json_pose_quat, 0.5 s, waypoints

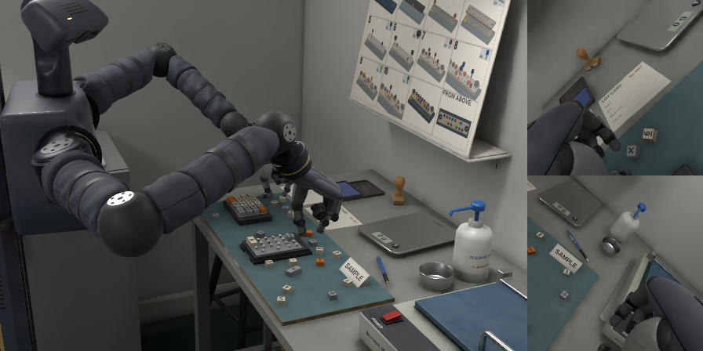R 506 -344 223, -8 -1 -100, 97 21 -9, 12, tips 15 28 124, 15 66 126, 6 43 74, -10 40 66, -21 39 60. L 581 201 64, 4 0 -100, -100 1 -4, 11, tips 15 -28 124, 15 -65 125, 7 -43 75, -9 -40 66, -21 -39 59. Base. Camera 143 -1485 793, 21 91 -36, 97 -23 1
{"right": {"position": [0.506, -0.344, 0.223], "rotation": [0.028, -0.626, -0.778, 0.032], "gripper": 0.012, "thumb": [0.015, 0.028, 0.124], "index": [0.015, 0.066, 0.126], "middle": [0.006, 0.043, 0.074], "ring": [-0.010, 0.040, 0.066], "little": [-0.021, 0.039, 0.060]}, "left": {"position": [0.581, 0.201, 0.064], "rotation": [0.017, -0.702, 0.712, -0.015], "gripper": 0.011, "thumb": [0.015, -0.028, 0.124], "index": [0.015, -0.065, 0.125], "middle": [0.007, -0.043, 0.075], "ring": [-0.009, -0.040, 0.066], "little": [-0.021, -0.039, 0.059]}, "base": [0.000, 0.000, 0.000]}

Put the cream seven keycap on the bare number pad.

{"right": {"gripper": 0.011, "index": [0.014, 0.065, 0.126], "middle": [0.006, 0.043, 0.075], "ring": [-0.010, 0.040, 0.067]}, "left": {"position": [0.612, 0.266, 0.041], "rotation": [0.009, -0.688, 0.726, -0.005], "thumb": [0.015, -0.029, 0.124], "ring": [-0.010, -0.040, 0.067]}}
